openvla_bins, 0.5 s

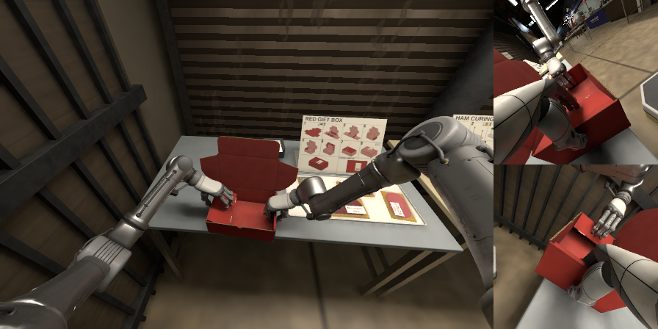R 112 231 792, -6 74 67, -98 -16 8, 4, tips 16 38 134, 24 57 135, 6 58 134, -11 59 131. L -118 173 789, 16 76 63, -97 2 22, 55, tips 13 -16 134, 24 -84 136, 7 -90 135, -11 -95 131. Base. Head 5 41. Camera 729, 0 -75 -66

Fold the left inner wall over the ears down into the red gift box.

128 128 128 128 128 128 1 128 128 128 128 128 129 128 129 129 128 129 129 124 135 134 133 111 147 97 128 147 133 128 126 128 128 131 127 128 131 128 128 128 128 128 128
